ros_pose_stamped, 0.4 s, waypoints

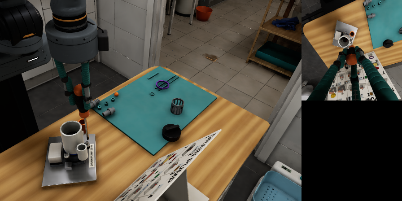R 457 81 247, -1 2 -100, -40 91 2, 31. Base. Camera 880 -180 672, -47 60 -65, 74 67 8
pose: {position: {x: 0.4570, y: 0.0815, z: 0.2471}, orientation: {x: 0.206, y: -0.978, z: -0.011, w: 0.002}}
gripper: {position: 0.0308}
base: {forward: 0.0000, left: 0.0000, turn_left: 0.000}

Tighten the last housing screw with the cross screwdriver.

pose: {position: {x: 0.4540, y: 0.0794, z: 0.2410}, orientation: {x: 0.207, y: -0.978, z: -0.011, w: 0.003}}
gripper: {position: 0.0183}
